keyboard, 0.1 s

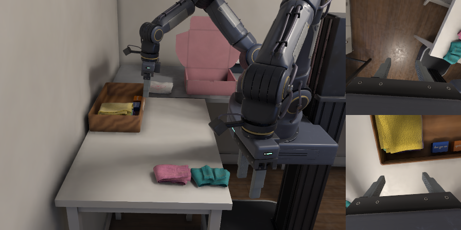R -89 445 1186, -8 100 0, 0 0 100, 91. L 175 413 557, 0 100 0, -18 0 98, 59. Base. Camera 1371, 1 42 91, 100 -3 0

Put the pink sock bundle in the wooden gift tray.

R> d5 f1 s17
